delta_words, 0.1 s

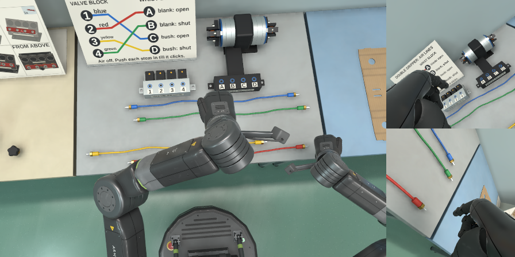R 433 998 133, 44 88 -18, 4 18 98, 72, tips 15 -12 123, 15 105 124, 6 44 74, -10 40 67, -22 39 59. L 69 719 188, 0 100 0, 8 0 -100, 71, tips 15 12 123, 15 -104 124, 6 -44 74, -10 -40 67, -22 -39 60. Base. Camera 1949, 0 98 22, 100 0 0

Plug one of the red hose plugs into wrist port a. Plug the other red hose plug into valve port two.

R left 18 down 1 away 14 tipaway 3 ccw 4 tipright 7 open 1t500500500i500500501m500500500r500500500l500500500 L right 0 open 1t500500500i501498500m500500500r500500500l500500500 B500500500
